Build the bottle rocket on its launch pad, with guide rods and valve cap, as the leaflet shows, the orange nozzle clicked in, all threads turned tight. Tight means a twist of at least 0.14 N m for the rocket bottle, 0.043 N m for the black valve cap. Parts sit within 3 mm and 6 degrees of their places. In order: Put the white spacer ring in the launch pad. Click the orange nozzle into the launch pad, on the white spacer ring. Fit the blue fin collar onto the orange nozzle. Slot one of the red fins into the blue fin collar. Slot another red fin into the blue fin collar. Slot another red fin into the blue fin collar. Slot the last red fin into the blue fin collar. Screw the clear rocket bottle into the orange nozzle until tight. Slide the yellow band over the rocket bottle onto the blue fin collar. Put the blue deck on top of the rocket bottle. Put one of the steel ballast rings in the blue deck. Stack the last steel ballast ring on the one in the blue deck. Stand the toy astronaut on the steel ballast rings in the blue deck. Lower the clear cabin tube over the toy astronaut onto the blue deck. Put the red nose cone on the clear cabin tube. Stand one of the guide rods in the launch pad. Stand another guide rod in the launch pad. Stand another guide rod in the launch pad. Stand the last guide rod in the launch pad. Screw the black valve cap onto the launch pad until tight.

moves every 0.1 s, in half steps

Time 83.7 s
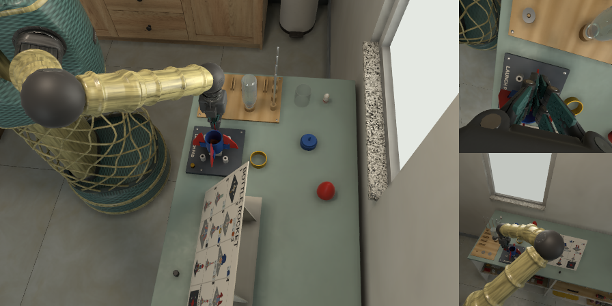C562 R474781429500600500599500484003e407650361

R498506501
hold
hold
R501500502
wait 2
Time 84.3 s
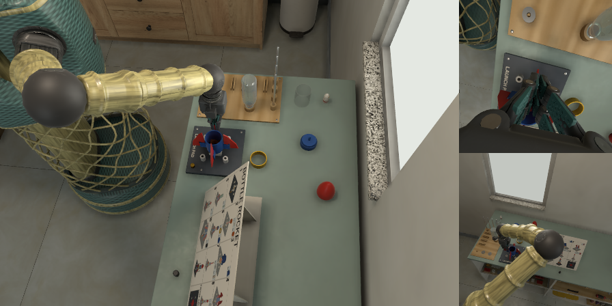C562 R474782429500600500599500484003e408650362

R500498500500500500516
hold
hold
hold
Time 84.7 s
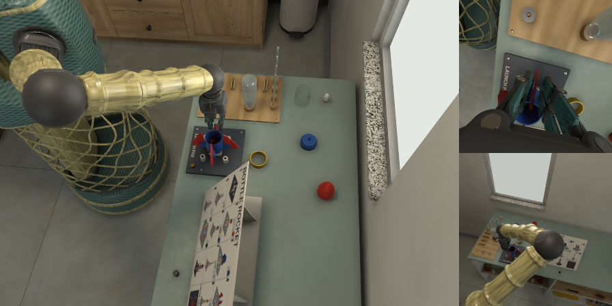C562 R474782429500600500599500484022e408650361

R498490501
R498474501
R501456502e476490491
R501440502500498500500e469488489
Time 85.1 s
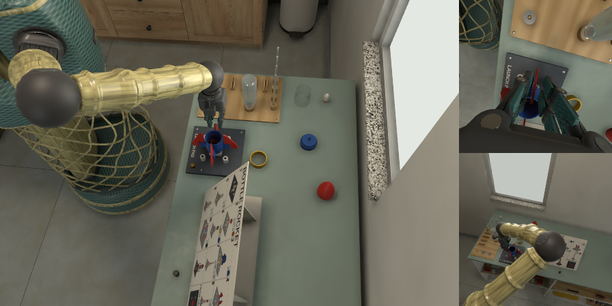C562 R474777429500600500599500484022e405648360

R507432508500494500540e473486494
R517426520500484500540e484486503
R530436534498474501540e506490513
R542452545500464500533e529498524
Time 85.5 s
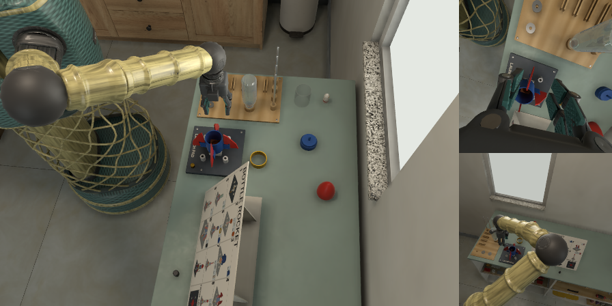C562 R478762433500600500600500496063e401646361

R548468552500458500500e543502530
R550476551500458500500
R550478551500458500500
R548478552502458499500
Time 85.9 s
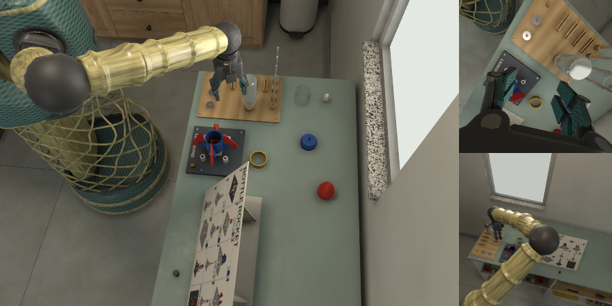C562 R489756444500600499596501527076e411646368

R549478553502458499500
R549478553502458499500
R547486548499460498500e544514532
R541500541499464498500
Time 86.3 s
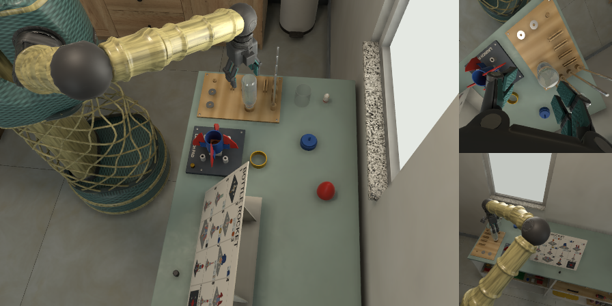C562 R499751455500600499583501556076e421648376

R529516531502476499500
R513526515502488499500
R503526503
R498518501
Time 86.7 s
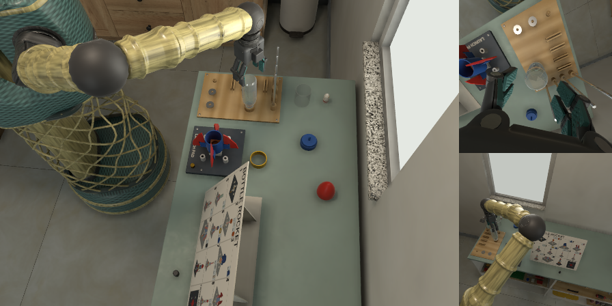C562 R503756459500600500575501566076e427651379

R498508501
hold
hold
hold
R499512504
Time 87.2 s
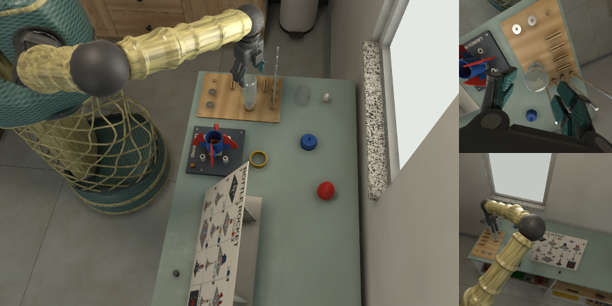C562 R503757459500600500575500566076e427651379

R500526506499500498500
R501536504
R501542502
R498540501e515518501
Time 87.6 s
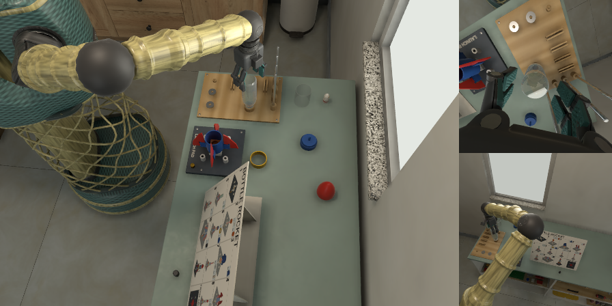C562 R503765460501600499575500566076e430653381

R498534501e513516500
R498524501e509510501
R500514500e505506503
Re503504501
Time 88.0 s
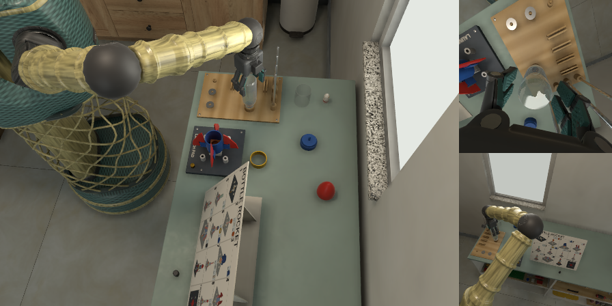C562 R503770460501600500575500566076e432655381

hold
R498500501500500500463
hold
hold
